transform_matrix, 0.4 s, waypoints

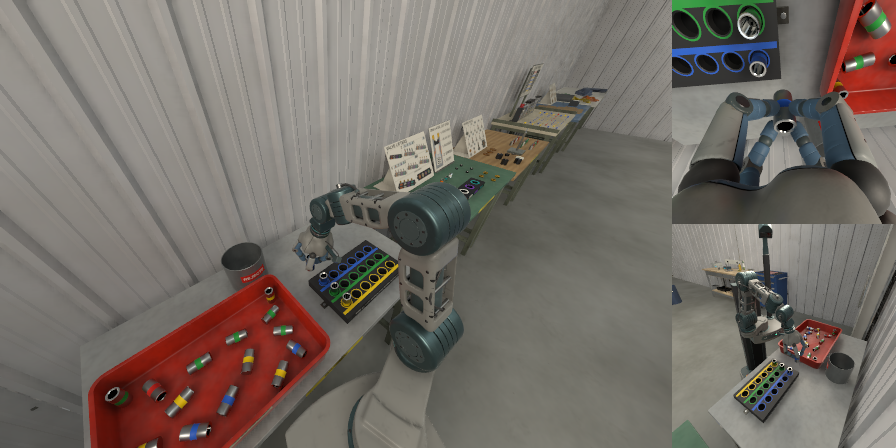R 544 2 976, 26 16 -95, 44 86 27, 25, tips 0 -21 157, 22 0 157, 0 23 157, -22 0 158. Base. Camera 19 129 1560, 72 -31 -63, -39 -92 0
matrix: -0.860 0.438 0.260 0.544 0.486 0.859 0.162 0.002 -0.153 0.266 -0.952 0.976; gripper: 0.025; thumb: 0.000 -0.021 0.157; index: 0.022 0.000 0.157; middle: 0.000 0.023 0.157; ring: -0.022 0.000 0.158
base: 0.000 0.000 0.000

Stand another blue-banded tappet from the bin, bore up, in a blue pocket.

matrix: -0.854 0.454 0.254 0.553 0.498 0.855 0.145 -0.087 -0.151 0.250 -0.956 0.919; gripper: 0.010; thumb: 0.000 -0.007 0.150; index: 0.002 0.000 0.147; middle: 0.000 0.001 0.146; ring: 0.001 0.000 0.146
